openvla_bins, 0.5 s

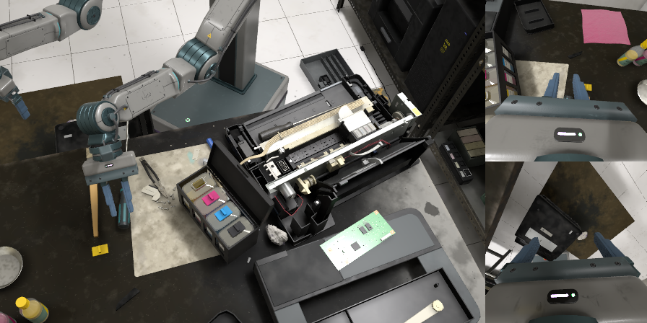R -644 -155 1302, -4 50 86, -87 -44 22, 110. L -272 106 1065, 19 96 23, -96 22 -16, 27. Camera 1126, 4 -50 -86

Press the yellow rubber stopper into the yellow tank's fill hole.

128 128 128 128 128 128 255 82 155 144 134 140 151 50
